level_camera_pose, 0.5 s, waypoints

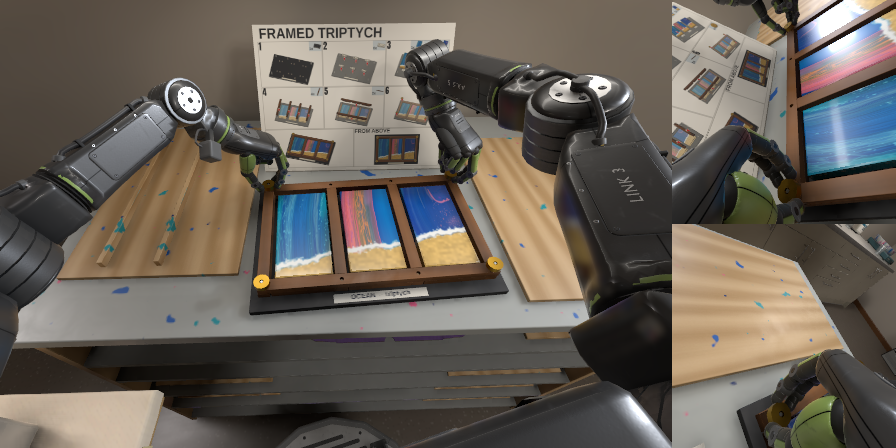R 247 443 517, 0 100 0, 68 0 -73, 17, tips 16 31 124, 24 63 125, 6 64 125, -10 41 56, -22 41 51. L -141 443 480, 0 100 1, -89 0 -45, 18, tips 17 -31 124, 24 -63 125, 6 -64 125, -10 -42 57, -22 -40 51. Base. Head -16 50. Camera 494, 0 77 64, 100 0 0
R562611379500600500568500427017t500500500i500500500m500500500r500500500l500500500 L465611370500600501411500455018t500500500i500500500m500500500r500500500l500500500 B500500500 E500500

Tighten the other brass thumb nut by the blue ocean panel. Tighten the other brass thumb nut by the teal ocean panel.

R562611379500600500588500453025t500496500i500505500m500504501r501500500l501499501 L465611370499600501430500429025t500503500i500496500m500496500r500500501 E501500
